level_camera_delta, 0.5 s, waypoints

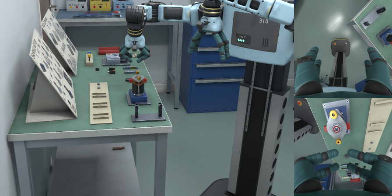R -45 498 1546, -2 97 26, -100 -1 -2, 17, tips 19 -16 109, 19 16 109, -19 17 109, -19 -16 109. L 228 384 1309, 0 100 0, -80 0 60, 112, tips 19 66 131, 19 -66 131, -19 -66 131, -19 66 131. Base. Camera 657, 1 40 92, 100 -2 0

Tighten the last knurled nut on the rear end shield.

R500505504500431499499t500499500i500500500m500500500r500500500 L500500500500500500500 B500500500
